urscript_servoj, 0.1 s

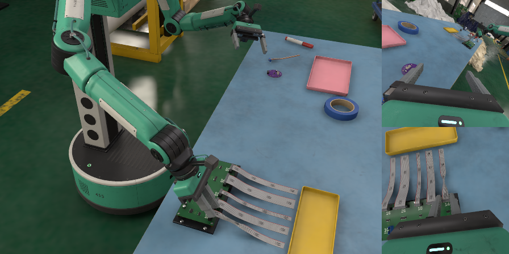R joints 66 63 -82 45 -74 42 -27, 698 -734 53, 54 -1 -84, 0 -100 1, 21. L joints 12 10 -12 105 -115 64 -34, 597 52 100, 42 -85 -32, -82 -51 25, 110. Torso joints 658. Camera 886 -1382 841, -28 74 -62, 94 35 0
servoj([1.1565, 1.0969, -1.4363, 0.7876, -1.2930, 0.7367, -0.4679]) # right
rq_move(205) # right
servoj([0.2077, 0.1717, -0.2036, 1.8277, -2.0029, 1.1112, -0.5970]) # left
rq_move(0) # left
set_torso([0.658])

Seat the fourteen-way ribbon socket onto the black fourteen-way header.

servoj([1.1478, 1.0888, -1.4333, 0.7769, -1.2873, 0.7308, -0.4755]) # right
rq_move(255) # right
